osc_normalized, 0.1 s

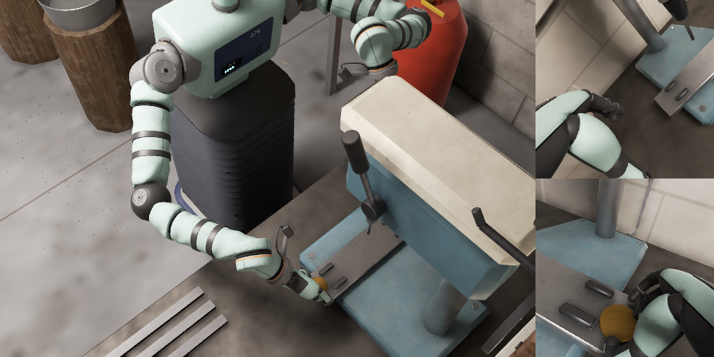R 667 -240 58, -1 50 -87, 100 2 -1, 32, tips 13 9 92, 13 70 92, 5 37 63. L 528 97 236, 0 0 -100, -100 0 0, 81, tips 13 10 103, 18 -89 104, 3 -90 105. Camera 1024 -631 1292, -44 33 -83, 64 77 -3

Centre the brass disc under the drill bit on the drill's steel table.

[-0.003, 0.004, -0.014, 0.000, 0.000, 0.000, 0.21, 0.000, 0.000, 0.000, 0.000, 0.000, 0.000, 0.000, 0.000, 0.000, 0.000, 0.000, 0.000, 0.000, 0.000, 0.000, -1.00, 0.000, 0.000, 0.000, 0.000, 0.000, 0.000, 0.000, 0.000, 0.000]
